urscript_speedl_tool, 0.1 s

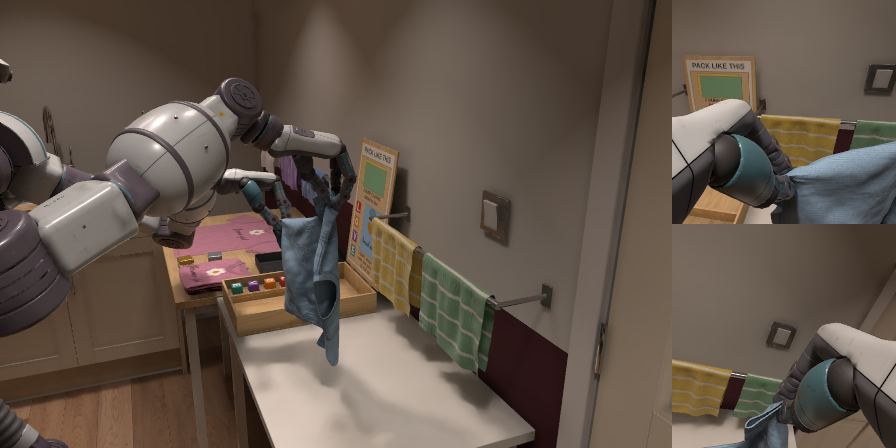R -13 284 1049, 25 93 25, 96 -27 3, 0, tips 16 51 153, 27 65 155, 6 67 155. L -129 397 1221, 50 82 -29, -71 20 -67, 0, tips 21 -48 154, 29 -67 156, 6 -63 154. Base. Camera 1543, 0 31 95, 100 1 0

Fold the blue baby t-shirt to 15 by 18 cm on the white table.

speedl(in_tool([-0.036, -0.037, -0.003, -0.01, -0.06, -0.42]), a=5) # right
rq_move(255) # right
set_thumb([0.000, 0.000, 0.000]) # right
set_index([0.000, 0.000, 0.000]) # right
set_middle([0.000, 0.000, 0.000]) # right
speedl(in_tool([0.000, -0.010, -0.050, -0.10, -0.22, 0.42]), a=5) # left
rq_move(255) # left
set_thumb([0.000, 0.000, 0.000]) # left
set_index([0.000, 0.000, 0.000]) # left
set_middle([0.000, 0.000, 0.000]) # left
set_base([0.000, 0.000, 0.00])
